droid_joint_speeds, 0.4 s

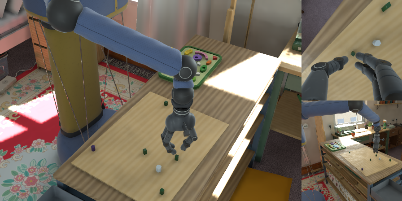R joints 100 39 -123 79 -65 12 -97, 883 -394 73, 0 0 -100, -67 -74 0, 19, tips 0 -21 177, 15 20 178, -15 20 178. Torso joints 788. Base. Camera 1455 -1329 1185, -47 62 -63, 79 61 1

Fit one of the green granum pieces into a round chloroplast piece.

[-0.03, 0.00, -0.01, -0.08, 0.02, 0.01, -0.04, 0.88, 0.000, 0.000, 0.000, 0.000, 0.000, 0.000, 0.000, 0.000, 0.000, 0.000, 0.000, 0.000, 0.000]
